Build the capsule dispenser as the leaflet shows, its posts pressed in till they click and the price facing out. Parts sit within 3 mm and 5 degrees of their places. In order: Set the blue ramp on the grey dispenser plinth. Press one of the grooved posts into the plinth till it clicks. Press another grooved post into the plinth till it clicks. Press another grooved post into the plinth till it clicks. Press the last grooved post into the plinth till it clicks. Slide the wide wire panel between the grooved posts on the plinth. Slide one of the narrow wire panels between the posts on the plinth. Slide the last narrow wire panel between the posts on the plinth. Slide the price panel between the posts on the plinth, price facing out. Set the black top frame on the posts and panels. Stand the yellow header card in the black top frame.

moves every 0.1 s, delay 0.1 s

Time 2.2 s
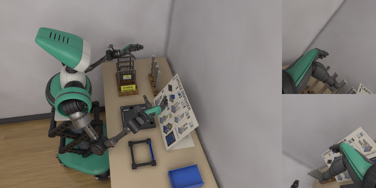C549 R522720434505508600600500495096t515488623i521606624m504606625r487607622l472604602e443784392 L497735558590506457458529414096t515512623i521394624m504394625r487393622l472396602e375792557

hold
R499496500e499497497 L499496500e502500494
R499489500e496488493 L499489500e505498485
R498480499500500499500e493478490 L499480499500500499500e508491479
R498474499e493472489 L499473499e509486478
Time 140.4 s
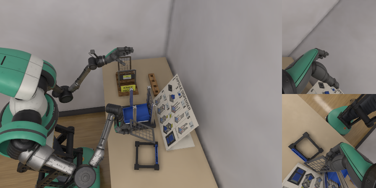C549 R489756403572568514433573491000t516540623i524553625m506552625r490542556l478542551e441731331 L481696495593497463465529411096t515512623i521394624m504394625r487393622l472396602e372768478

R515479504502512509500e514474514
R513480505502512508500e512475513
R512481505503513508500e511476512
R510482506503513507500e509478511
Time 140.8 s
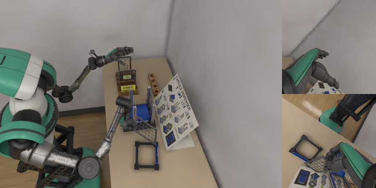C549 R495748405564576504424564505000t515540623i524553625m506552625r490543556l478542551e447720336 L481696495593497463465528411096t515512623i521394624m504394625r487393622l472396602e372768478

R508485506504514507500e507480509
R506486507505514506500e506480508
R505487507505515506500e504482506
R505488507505515505500e503486507
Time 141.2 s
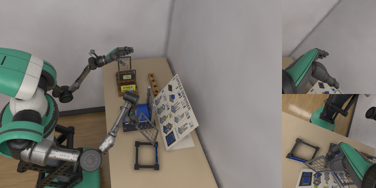C549 R498742407557582496421556525000t515540623i524553625m506552625r490543556l478542551e449712340 L481696495593497463465529411096t515512623i521394624m504394625r487393622l472396602e372768478

R504489507505515506500e503491510
R505488507505515506500
R505488507505515506500
R505488507505515505500
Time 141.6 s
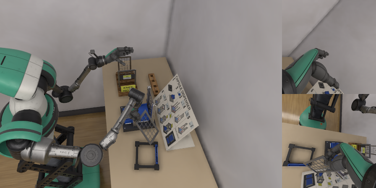C549 R499738410548587490424546546000t516540623i524553625m506552625r490543556l478542551e450709344 L481696495593497463465528411096t515512623i521394624m504394625r487393622l472396602e372768478

R505488507505515505500
R505488507504515505500
R505488506504515506500
R505488507505515506500
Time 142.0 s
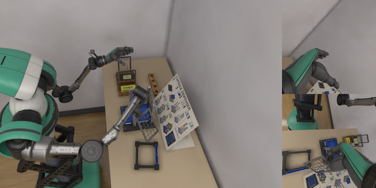C549 R501733412538592486433537564000t516540623i524553625m506552625r490543556l478542551e450707348 L481696495593497463465529411096t515512623i521394624m504394625r487393622l472396602e372768478

R505488507505515506500
R505488507505514505500
R505488506505514505500
R505484506505515505500e501489504
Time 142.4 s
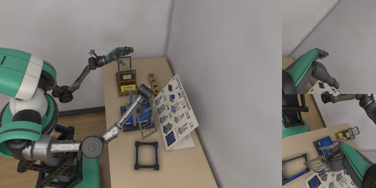C549 R503729415527595486446527580000t515540623i524553625m506552625r490543556l478542551e451704351 L481696495593497463465529411096t515512623i521394624m504394625r487393622l472396602e372768478

R504479506506515506500t507549464m497473481e501485502
R504471506507514506500e499483501
R504464505509513505500e501481502
R504457505510512504500
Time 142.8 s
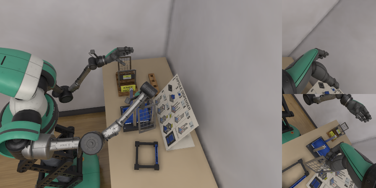C549 R505718418516598492462514591000t515540623i524553625m506552625r490543556l478542551e451697352 L481696495593497463465529411096t515512623i521394624m504394625r487393622l472396602e372768478

R504453504510510503500
R503452505510509502500
R501453508510508502500
R498459514509506502500
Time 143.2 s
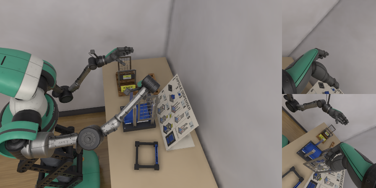C549 R506699421512599504474499597000t515540623i524553625m506552625r490543556l478542551e450689355 L481696495593497463465529411096t515512623i521394624m504394625r487393622l472396602e372768478

R495469522507504502500
R492483529504502501500
R491494533503500500500
R492501530501498500500
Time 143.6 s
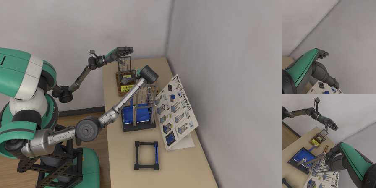C549 R503690432510599511478491597000t515540623i524553625m506552625r490543556l478542551e448684362 L481696495593497463465529411096t515512623i521394624m504394625r487393622l472396602e372768478

R493503523
R495503514500499500500
hold
hold
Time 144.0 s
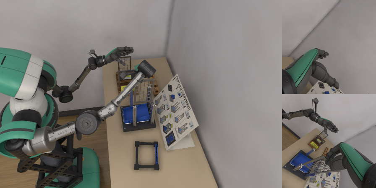C549 R501691439510599511476491597000t515540623i524553625m506552625r490543556l478542551e446683367 L481696496593497463465528411096t515512623i521394624m504394625r487393622l472396602e372768478

R500499499
hold
hold
R501505500500500499500
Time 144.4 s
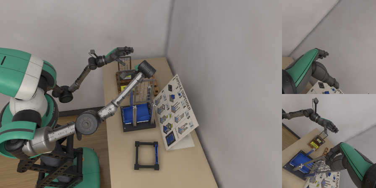C549 R501691439510599512476491597000t515540623i524553625m506552625r490543556l478542551e446683367 L481696495593497463465529411096t515512623i521394624m504394625r487393622l472396602e372768478

R502512499500501498500
R503516498501501497500
R503514499501501497500e506512487
R501508499
